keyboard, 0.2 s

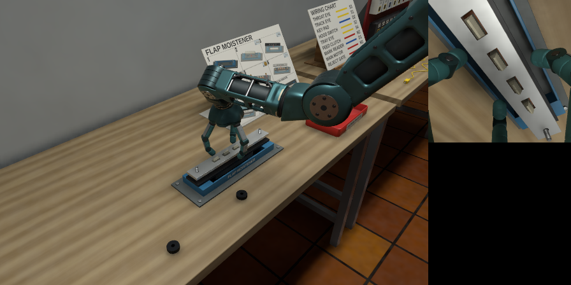R 18 527 739, 4 100 -4, -31 -3 -95, 79, tips 0 -48 152, 41 23 153, -41 24 152. Base. Camera 590, -3 56 83, 100 5 0

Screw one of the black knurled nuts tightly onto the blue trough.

> r12 x1 thumb 0 2 0 index -1 -1 0 middle 2 -2 1
